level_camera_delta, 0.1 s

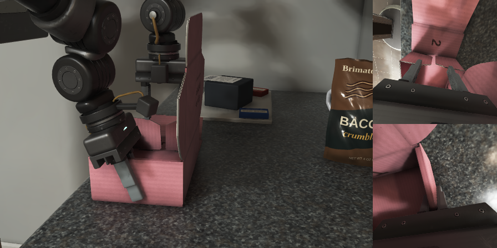R -80 309 590, 36 93 -6, -17 1 -99, 10. L -46 246 817, 0 100 -1, 98 0 -19, 64. Base. Camera 333, 0 31 95, 100 0 0

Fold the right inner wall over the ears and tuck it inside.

R504511493499501498518 L502510498501500501501 B500500500
